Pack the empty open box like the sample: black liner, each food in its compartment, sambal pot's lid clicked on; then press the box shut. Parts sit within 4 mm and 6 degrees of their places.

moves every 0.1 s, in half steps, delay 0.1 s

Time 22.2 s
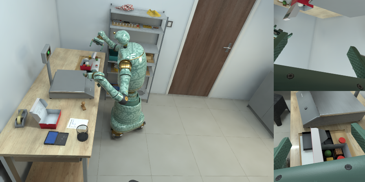C537 R419722715487540409405470501110e470749795 L434719582451539578414496449110e512749543

hold
L493502517497496495500
L480510544493488487500
L468516570491480481500
R502498501 L462520580488478477500
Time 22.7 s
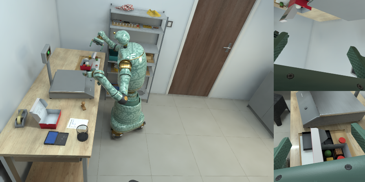C537 R419722715487540409405470501110e470750795 L430721590449546573418501442110e510746541

R502498501 L462520580488478477500
L463520577490478478500
L470518570491480481480
L478514552494486486500e476398482
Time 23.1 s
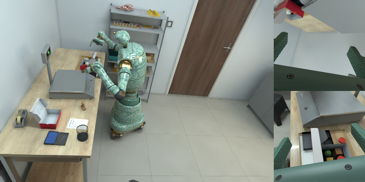C537 R419722715487540409405470501110e470749795 L422725606448560561428508431110e503726535

L485510533497488491500e470458497
L488506526498490493500e451512508
L487506527496492492500
L487506529496494492500
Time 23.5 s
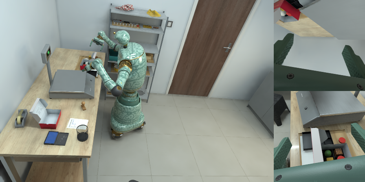C537 R419722715487540409405470501110e470750795 L419727612448565555434511425090e494724536

L487506529496492492479
L481512547493488487500
L472520571489482482478
L464526587488478477500
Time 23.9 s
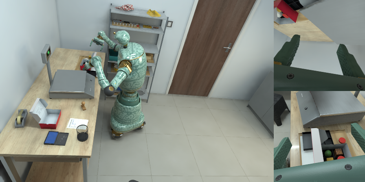C537 R419722714487540409405470501110e470750795 L415730622450572548442513419047e474728544

L463530591487476475479
L466532588487474475500
L467534584486474477488
L468540582488476477500
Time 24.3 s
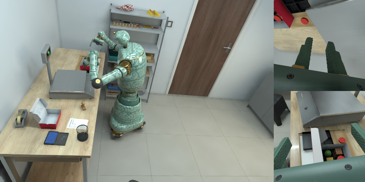C537 R419722715487540409405470501110e470750795 L407737641457585532461514409014e449724562

L469544580489476476500
L470548575489476476500e444478593
L472552571489476476500e454470588
L471556566489476476500e462478587
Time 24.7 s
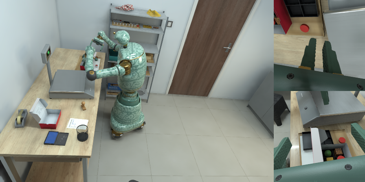C537 R419722715487540409405470501110e470750795 L400747657469593517479511403014e436719582

L473562561489476476500
L474568557489474474500e478500590
L476572551489474474500e485504589
L478568543491478476500
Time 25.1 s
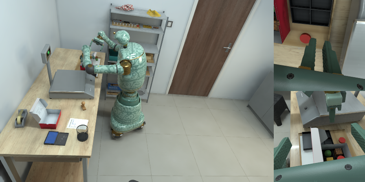C537 R419722715487540409405470501110e470749795 L395761669485599504499504400014e431718601

L480566536493482481500
L487546523497488489500
L497520510500494494500
hold
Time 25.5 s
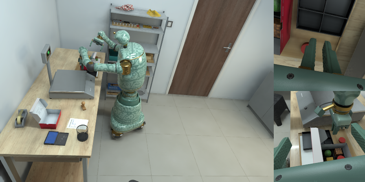C537 R419722715487540409405470501110e470749795 L392770674495600499509499400014e431721612

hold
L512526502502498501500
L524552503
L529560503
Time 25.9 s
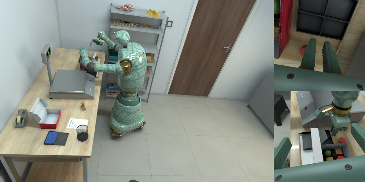C537 R419722715487540409405470501110e470749795 L394776675495600499510500400014e431724611

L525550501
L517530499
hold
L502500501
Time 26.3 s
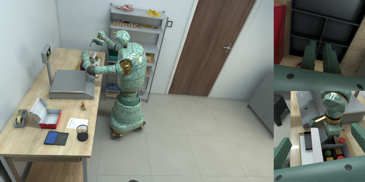C537 R419722715487540409405470501110e470749795 L397783675494600499510500400014e432729610

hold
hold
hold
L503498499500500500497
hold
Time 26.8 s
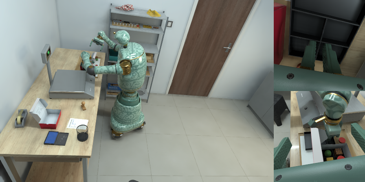C537 R419722715487540409405470501110e470749795 L397783675495600500510500400011e432729610

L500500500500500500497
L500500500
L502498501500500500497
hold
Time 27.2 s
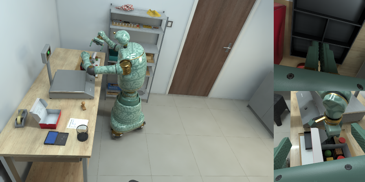C537 R419722715487540409405470501110e470749795 L398783675495600499510500400001e432729610

L500496500
L490478499
L478454497
L459430498500508500500
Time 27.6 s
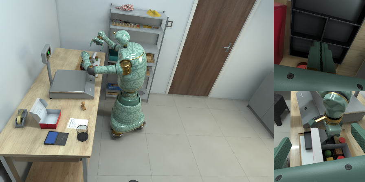C537 R419722715487540409405470501110e470749795 L396780675495600500510500400001e431726611

L443420495500516500500
L432412496500518500500
L432410496500518500500
L440410490500514500500
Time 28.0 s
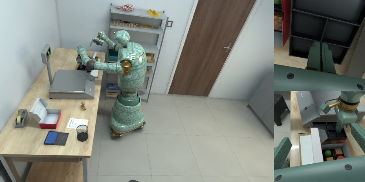C537 R419722715487540409405470501110e470749795 L384763674495600500499500400001e430712618

L450412480499512502500
L469426465501512503500
L491440449502514501500
L511452424500520500500
